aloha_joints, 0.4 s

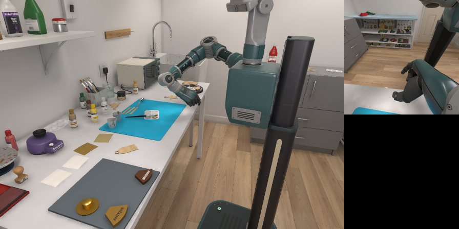R joints 107 37 -125 106 -61 107 76, 372 -235 78, -2 -57 -82, -100 5 0, 38, tips 15 10 125, 15 83 125, 6 44 74, -10 40 66, -22 39 59. Torso joints 553. Base. Camera -60 913 554, 40 -82 -41, -90 -44 1
[1.868, 0.653, -2.184, 1.857, -1.068, 1.868, 1.323, 0.40, 0.015, 0.010, 0.125, 0.015, 0.083, 0.125, 0.006, 0.044, 0.074, -0.010, 0.040, 0.066, -0.022, 0.039, 0.059, 0.553, 0.000, 0.000, 0.000]

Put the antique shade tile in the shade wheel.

[1.868, 0.653, -2.184, 1.858, -1.068, 1.868, 1.324, 0.40, 0.015, 0.010, 0.125, 0.015, 0.084, 0.125, 0.006, 0.044, 0.074, -0.010, 0.040, 0.066, -0.021, 0.039, 0.059, 0.553, -0.006, 0.090, 0.017]
